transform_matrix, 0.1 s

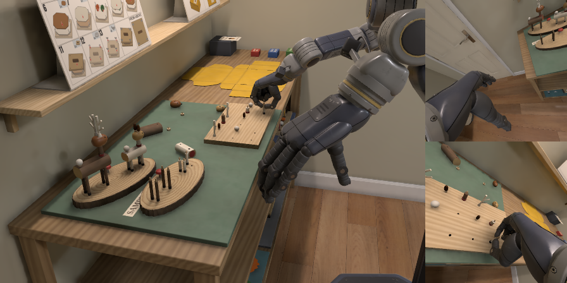R 382 -356 44, 7 -5 -100, 82 -56 8, 0, tips 17 36 106, 19 55 108, 7 43 74, -10 40 66, -22 39 60. L 374 380 234, 0 0 -100, -99 -17 0, 96, tips 15 12 123, 21 -106 124, 4 -106 125, -13 -107 122, -28 -104 102. Base. Camera 475 897 565, 5 -89 -45, -100 -4 -3
right matrix: 0.562 0.825 0.070 0.382 0.827 -0.560 -0.047 -0.356 0.000 0.084 -0.996 0.044; gripper: 0.000; thumb: 0.017 0.036 0.106; index: 0.019 0.055 0.108; middle: 0.007 0.043 0.074; ring: -0.010 0.040 0.066; little: -0.022 0.039 0.060
left matrix: 0.168 -0.986 -0.002 0.374 -0.986 -0.168 -0.003 0.380 0.003 0.002 -1.000 0.234; gripper: 0.096; thumb: 0.015 0.012 0.123; index: 0.021 -0.106 0.124; middle: 0.004 -0.106 0.125; ring: -0.013 -0.107 0.122; little: -0.028 -0.104 0.102
base: 0.000 0.000 0.000

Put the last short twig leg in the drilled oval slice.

right matrix: 0.562 0.825 0.069 0.382 0.827 -0.560 -0.047 -0.356 0.000 0.084 -0.997 0.044; thumb: 0.018 0.038 0.104; index: 0.020 0.052 0.105; middle: 0.007 0.043 0.071; ring: -0.010 0.040 0.063; little: -0.021 0.039 0.057
